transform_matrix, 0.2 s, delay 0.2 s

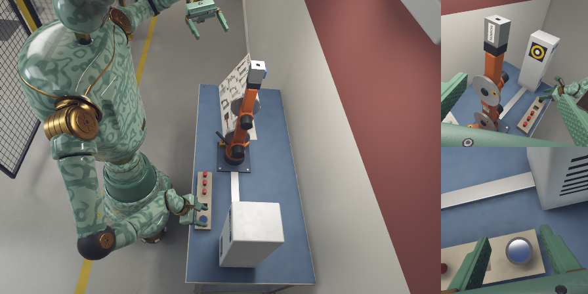R 420 -317 102, 67 0 -74, -1 -100 0, 60. L 405 214 601, 47 -82 -33, -87 -49 -4, 110. Base. Camera 388 -676 1147, 8 56 -82, 100 0 9
right matrix: 0.743 -0.006 0.669 0.420 -0.003 -1.000 -0.005 -0.317 0.669 0.001 -0.743 0.102; gripper: 0.060
left matrix: 0.133 -0.872 0.471 0.405 -0.309 -0.488 -0.816 0.214 0.942 -0.037 -0.335 0.601; gripper: 0.110
base: 0.000 0.000 0.000

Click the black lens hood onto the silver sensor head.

right matrix: 0.743 -0.006 0.669 0.426 -0.003 -1.000 -0.005 -0.317 0.669 0.002 -0.743 0.067
left matrix: 0.133 -0.872 0.471 0.405 -0.309 -0.488 -0.816 0.214 0.942 -0.037 -0.334 0.601
